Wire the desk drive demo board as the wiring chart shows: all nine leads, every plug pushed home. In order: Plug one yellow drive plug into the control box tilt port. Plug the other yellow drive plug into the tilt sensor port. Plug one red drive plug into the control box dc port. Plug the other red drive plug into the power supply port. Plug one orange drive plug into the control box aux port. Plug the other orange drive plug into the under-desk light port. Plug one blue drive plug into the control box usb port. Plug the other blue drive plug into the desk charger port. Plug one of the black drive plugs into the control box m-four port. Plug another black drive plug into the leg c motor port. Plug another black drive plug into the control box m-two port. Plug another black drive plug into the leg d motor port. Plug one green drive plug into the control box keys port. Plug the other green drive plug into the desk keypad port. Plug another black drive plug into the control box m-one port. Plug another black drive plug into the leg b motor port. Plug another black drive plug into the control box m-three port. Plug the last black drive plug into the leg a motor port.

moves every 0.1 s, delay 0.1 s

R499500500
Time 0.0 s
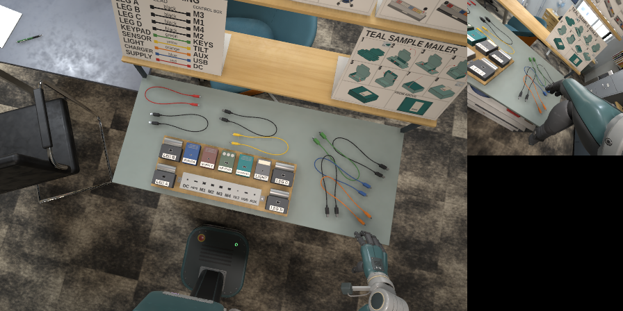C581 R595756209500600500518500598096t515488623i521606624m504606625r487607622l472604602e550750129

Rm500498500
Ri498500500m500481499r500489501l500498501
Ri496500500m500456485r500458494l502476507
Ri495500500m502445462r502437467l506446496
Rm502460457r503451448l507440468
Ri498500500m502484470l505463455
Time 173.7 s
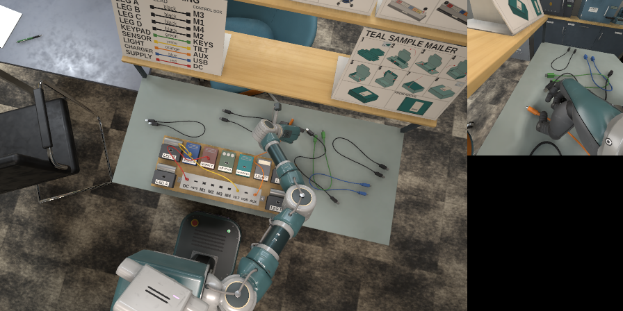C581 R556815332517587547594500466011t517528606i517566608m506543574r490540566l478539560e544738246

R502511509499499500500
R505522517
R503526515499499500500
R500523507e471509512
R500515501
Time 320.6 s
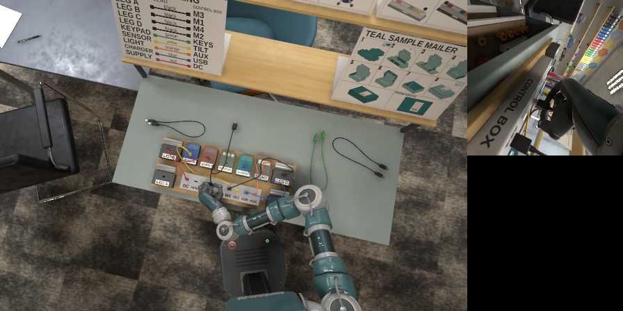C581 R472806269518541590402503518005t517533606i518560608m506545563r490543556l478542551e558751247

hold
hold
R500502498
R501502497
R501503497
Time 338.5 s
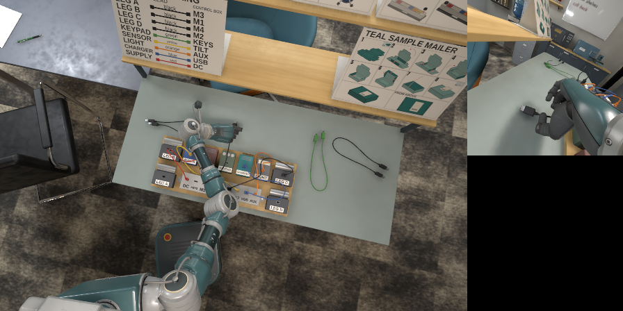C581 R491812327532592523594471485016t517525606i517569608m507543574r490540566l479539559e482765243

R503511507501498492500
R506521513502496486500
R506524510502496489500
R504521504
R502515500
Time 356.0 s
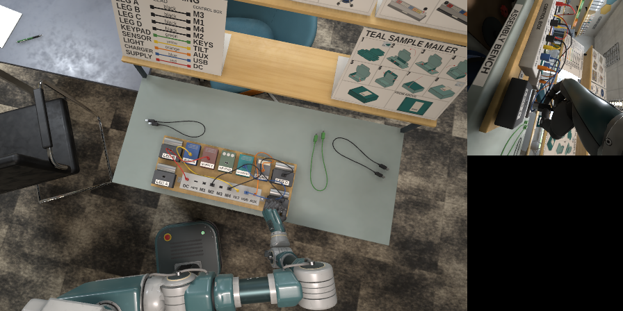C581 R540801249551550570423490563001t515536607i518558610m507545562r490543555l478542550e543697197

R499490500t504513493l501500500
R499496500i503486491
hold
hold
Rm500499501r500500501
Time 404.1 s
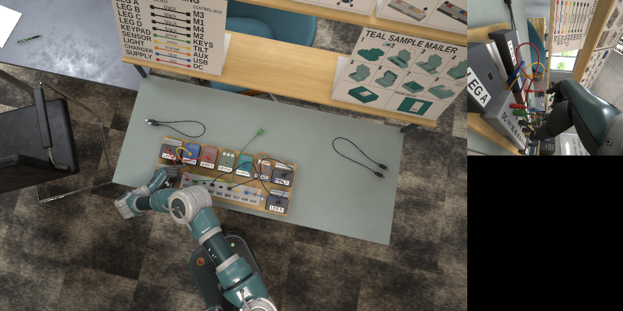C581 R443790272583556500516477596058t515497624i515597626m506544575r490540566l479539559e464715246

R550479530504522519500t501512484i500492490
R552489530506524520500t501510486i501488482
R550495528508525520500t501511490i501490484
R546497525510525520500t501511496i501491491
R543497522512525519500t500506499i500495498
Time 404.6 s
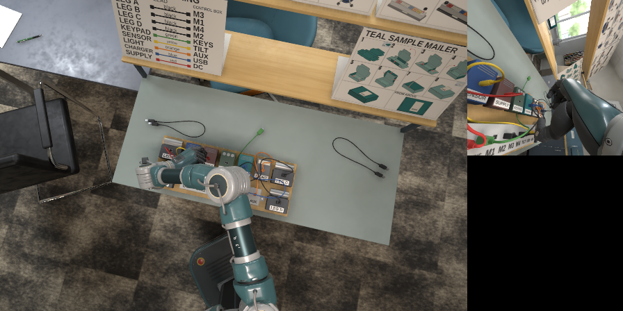C581 R466781285555581480557482580029t516517607i516578609m506544575r490540566l479539559e493702259

R541497521514525517500t500505499i501493498m500500498r500500499
R541497520516525515500t499497500i500498500m499500500r500500501
R540498520518524514500t500499500i500496500r500500501
R540498519519524512500t501500500i500498501m500500501
R540499518520525510500t501503500i500499500
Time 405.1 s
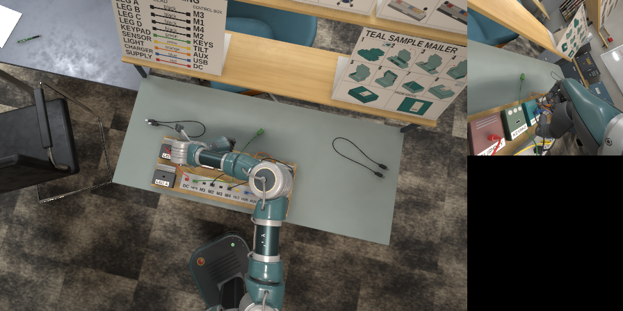C581 R487781297519597487590488543020t516522606i517571607m506544574r490540566l479539559e521700260

R539499518521525508500t501510498i502491497m501500498r500500498l500501499
R540499519522524506500t500501500i500499500m501500500r499500500l500500501
R541499521522524504500t500504499i500496499m500500499r500500499l500501500
R543500521522524502500t500497501i499504502m500500501r500500501l500500501
R545500523522524500500
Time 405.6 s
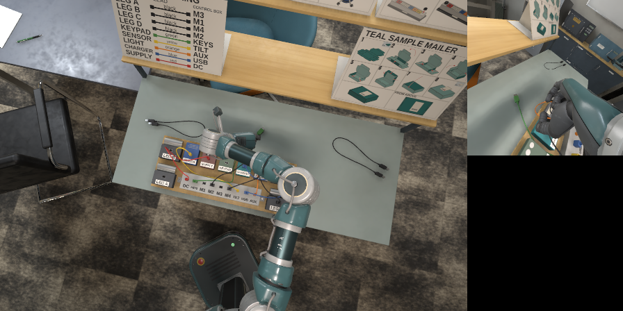C581 R508780309507598520600494496012t517528606i518566607m507544574r490540566l479539559e538701256

R546500524520522498500
R541500522516517497500
R532500517511512497500
R518499509506507498500
R506498502
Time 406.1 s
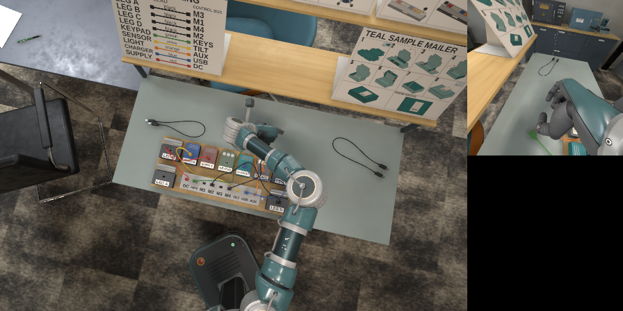C581 R530781322520587545592499461015t517526606i517568608m507544574r490540566l479539560e543705254

R500499498501500500500
R499499498
hold
B504505496
B510513489
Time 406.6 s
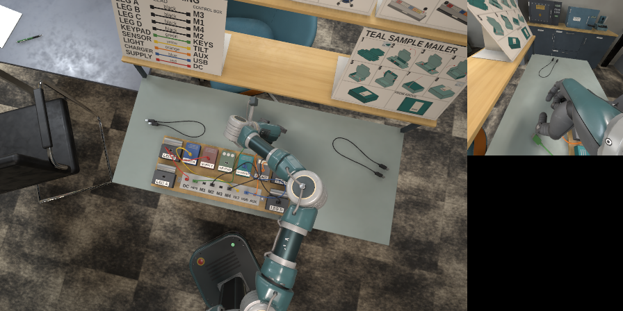C581 R532780323522586546591499459015t517526606i517568608m507544574r490540566l479539560e543705254

B519523481
B526532474
B532540468
B537545463
B541549459
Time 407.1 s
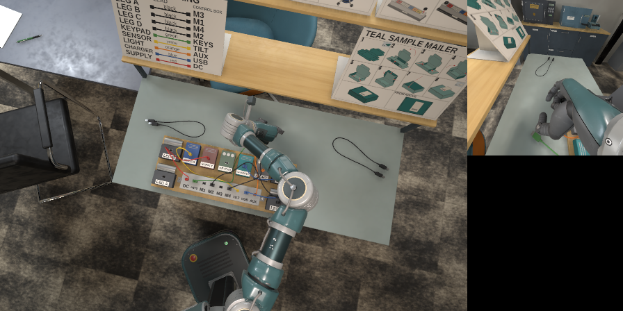C581 R529780323524586545589499454015t517526606i517568608m507544574r490540566l479539560e535705253

B543551456
B544552456
B543551457
R500499498 B541548459
B536544463
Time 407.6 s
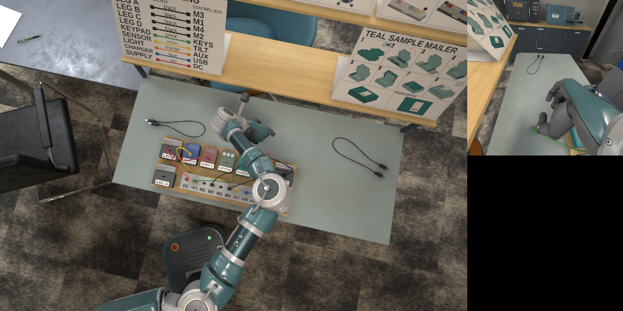C581 R522781322532586540580499439015t517526606i517568608m507544574r490540566l479539560e518705252

B531538468
B525531474
B518522481
B510513489
hold
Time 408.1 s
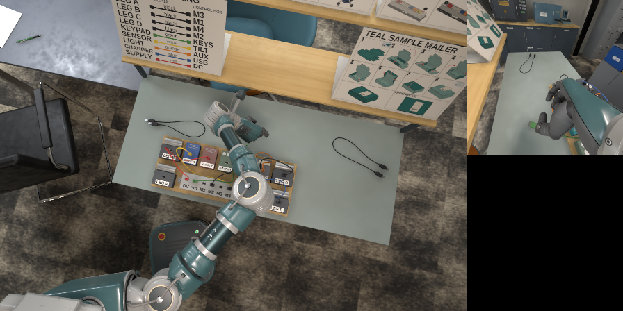C581 R518780322536586537573499432015t517526606i517568608m507544574r490540566l479539560e507705253

hold
hold
hold
hold
hold
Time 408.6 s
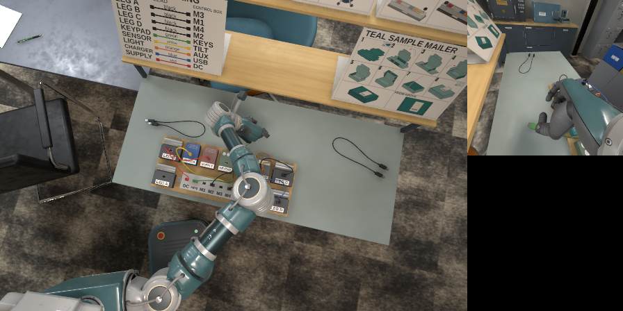C581 R519781321536586536572499431015t517526606i517568608m507544574r490540566l479539560e506705253

hold
hold
R500522498
R499546499
R499561499
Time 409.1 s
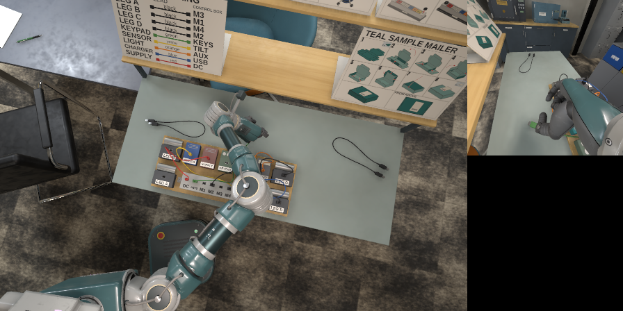C581 R518781322536586536572499431015t517526606i517568608m507544574r490540566l479539560e505706253

R499562499
R499556497
R499544497
R499524498501500500500
R499508498
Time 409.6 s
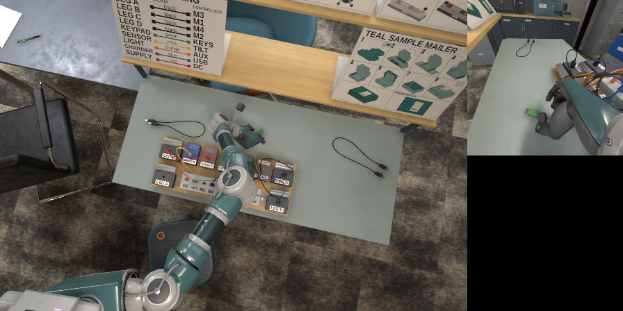C581 R518813322536586536572499431015t517526606i517568608m507544574r490540566l479539560e495723259

hold
hold
hold
hold
R506509506501500501500
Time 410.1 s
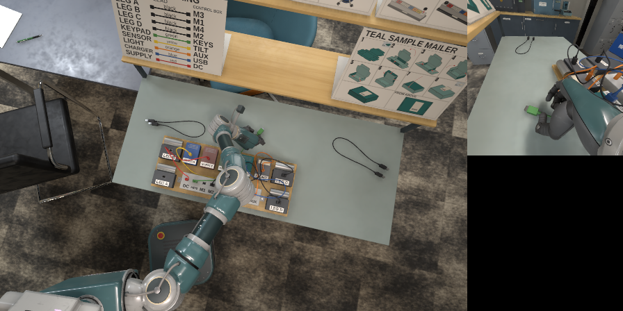C581 R518815321536586537572499431015t517526606i517568608m507544574r490540566l479539560e494725259

R512520512502500502500
R511525510502500501500
R504522504
R500515500
R499508498
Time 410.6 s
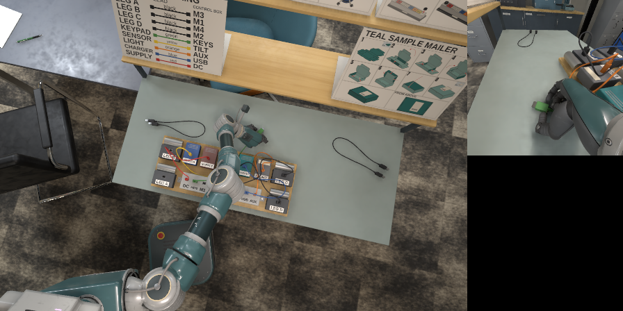C581 R522826326535586538572502430015t517526606i517568608m507544574r490540566l479539560e487734260

hold
hold
hold
Rt500505500i500496500
hold
Ri500496500
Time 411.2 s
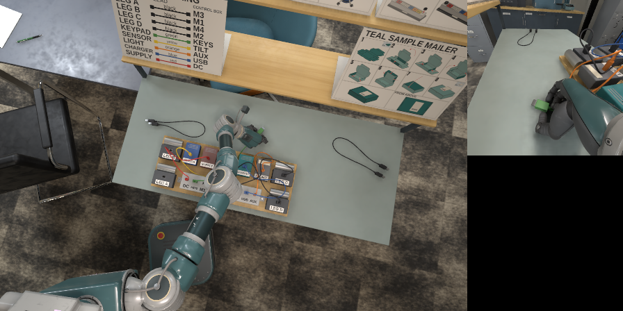C581 R522827326535585538572501430014t517527606i517567607m507544574r490540566l479539560e485736260

R499500499i500496501
Ri501496501
Rt500502500i501496501
Rt500501500i500500501
Rt501508496i501491496m500500499r500500498l500500499
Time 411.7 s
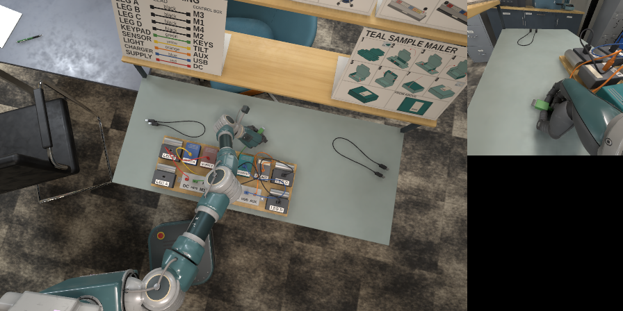C581 R523827326535585538572502430007t517531606i518561608m507544574r490540566l479539560e484736260

Rt502518491i503483490m500500497r500500497l501500497
Rt503524486i505477485r500500497
R498499498m500500497r500500497l501501497
R498495498t503524485m500500497r500500497
R498490499i505477484m500500497r500500497l500500498
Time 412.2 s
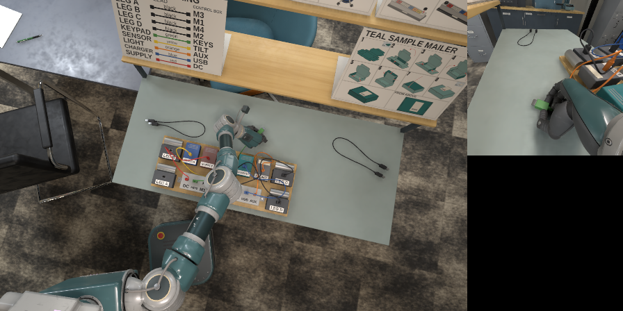C581 R523827326535585538572502430005t518532607i518561608m507544571r490540563l479540557e485736260

R500483499t502523486i505478485m500500497r500500497l500500498
R499483498t501519489i504481488m500500497l500500498
Rt501515492i503485491m500500497r500501497l500501498
R499497498t500512494i502487493m500500497l500501498
Rm500500497r500501498l500501498
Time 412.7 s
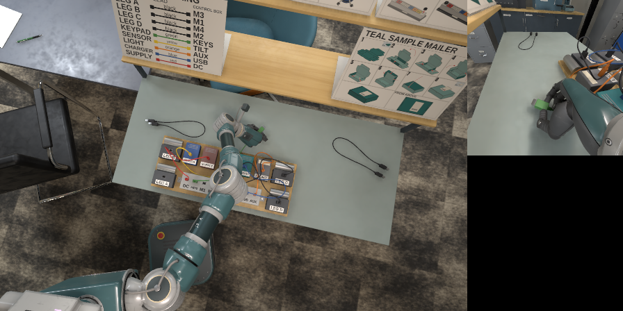C581 R522821326535585538572502431005t518532607i518561608m507544566r490540559l479540553e489731260

Rm500501498l500501498
Rr499501499
R495488495
R489470490500501501500
R484454486499503506500t501513493i503486492r500502499
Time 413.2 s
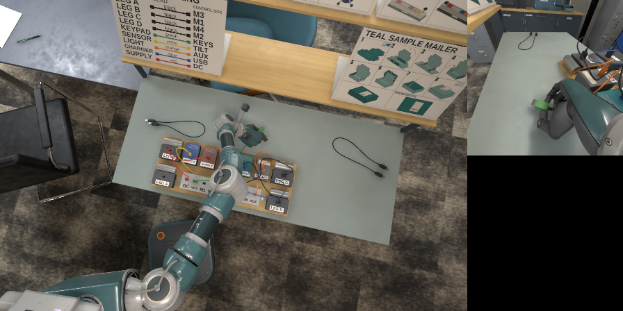C581 R522820325535585538572502431005t518532607i518561609m507545563r490542556l478542551e490729260

R481446483497505513500t502516491i504484490
R477443483495507519500t502518489i504482488e529461484
R472444484495509523500t502520488i504480487
R465451487496510526500t502523486i505478485
R457461489497511529500t502525484i505476483
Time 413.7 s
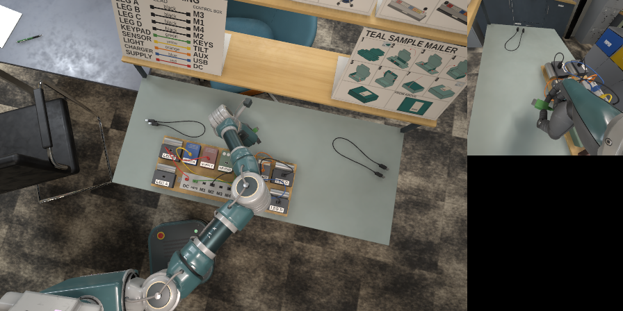C581 R511794318516593532563515423005t518532607i518561609m507545563r490543556l478542551e506710252

R449474492500511531500
R444488494502511532500
R441499495505512532500t503525484
R440505496507512531500
R439506496508511529500
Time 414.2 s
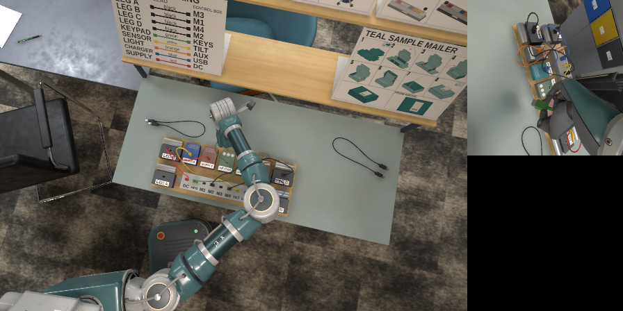C581 R487783314477592533535539415005t518533607i518561609m507545563r490543556l478542551e513708245

R439507496509510525500e507509490
R444507496509508520500
R452505496508506515500
R466503497505504510500
R483501498
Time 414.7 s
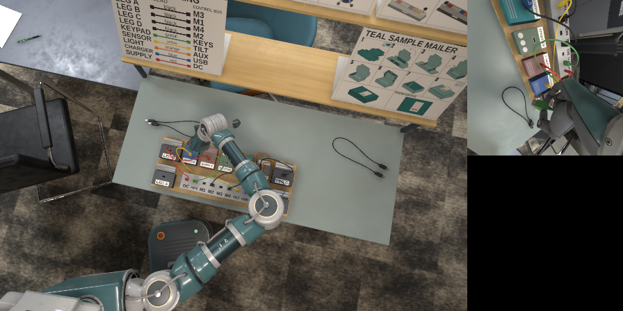C581 R454786314448567553497561420005t518533607i518561609m507545563r490543556l478542551e515713242

Rt503524485i505477484
Rt502520488i504480487m500501498r500500499
R499500499t501515491i503484490r500501498l500501499
Rt501513493i503487492r500501499
hold
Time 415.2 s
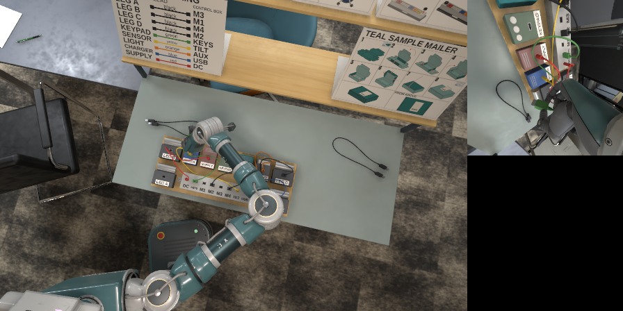C581 R450786314447564555493562422006t518532607i518561609m507546562r490543555l478542550e515714242

R498500499m500500501r500500501l500499501
hold
hold
hold
B500500497
B500500489
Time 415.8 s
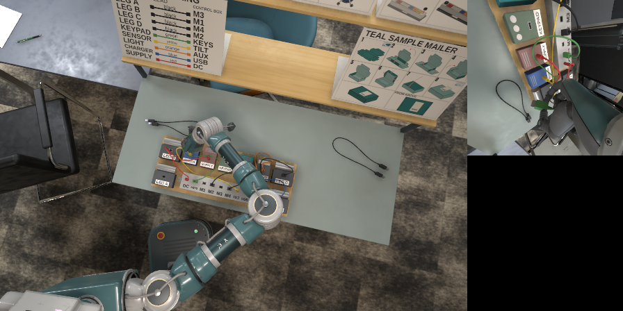C581 R449786314446564555493562422006t518533607i520561609m507546562r490544555l478542551e515714242

B500500476
B500500463
B500500452
B500500442
B501500433
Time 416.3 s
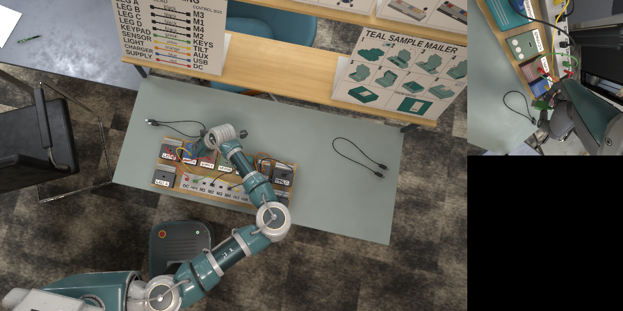C581 R460786310451564559487562422006t518533607i520561609m507546562r490544555l478542551e522714231

B501500427
B501500423
B500500421
B500500420
B500500422
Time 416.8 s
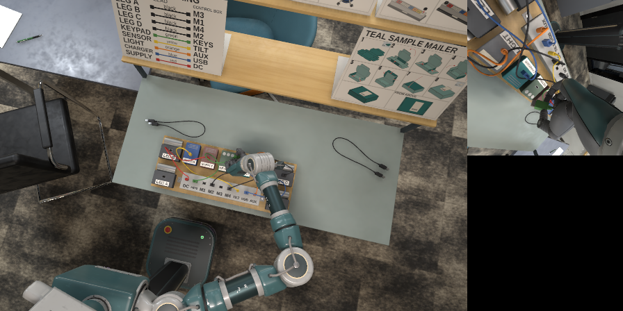C581 R498786291469564570466562429006t518533607i520561609m507546562r490544555l478542551e534714200

B501500426
B501500433
B501500442
B500501452
B500501462
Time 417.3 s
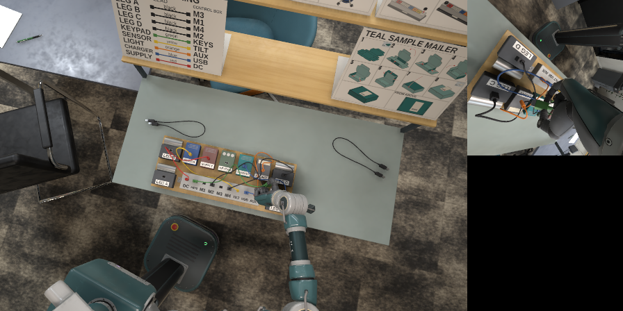C581 R526786264488564576449562440006t518533607i520561609m507546562r490544555l478542551e537714168

B500500474
B500500488
hold
hold
hold
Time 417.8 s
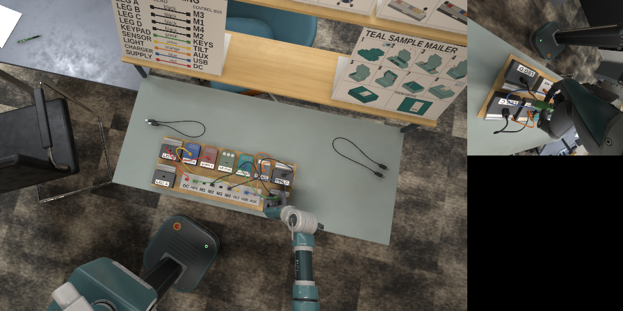C581 R533786254495564577444562445006t518533607i520561609m507546562r490544555l478542551e536714157

hold
hold
R481498513500507507500
R463497528499514514500
R454497535500520521500t501514493i501485492r500499500l501500500
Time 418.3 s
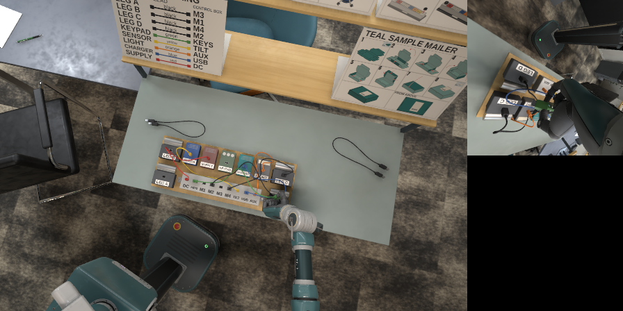C581 R530786256495564577440560447006t518533607i520561609m507546562r490544555l478542551e536714158

R455497534502524524500t501513493i501486492
R457499531506525525500t501515492i502484491
R457501529508525525500t502518490i504482489
R457503530511525524500t502520489i503480487
R455506532513525522500t503522487i503478485
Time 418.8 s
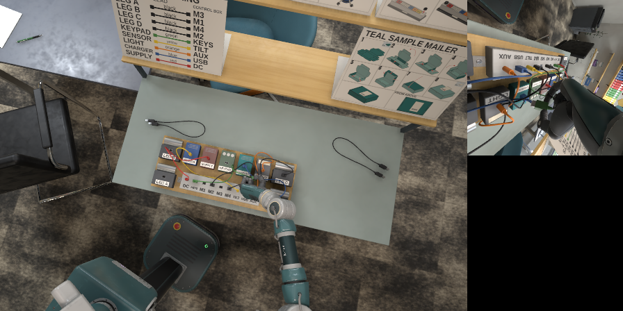C581 R508785274502559581406529481005t517533607i520561609m507546562r490543556l478542550e535722166

R452511534514523518500t504524484i505476482
R453517534513518513500t504525483i505475481
R465526524508511507500
R482532511
R494522502
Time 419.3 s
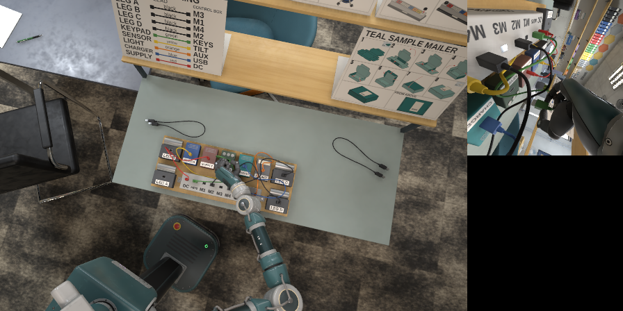C581 R487793291516545588402501518006t518532607i518561609m507546562r490543556l478542550e528740174

R497509499501500500500t502524484i505477483
Rt501520488i504480487m500500499r499501499
Rt500516491i503484490l500501499
Rt500513493i502486492
Rt501513493
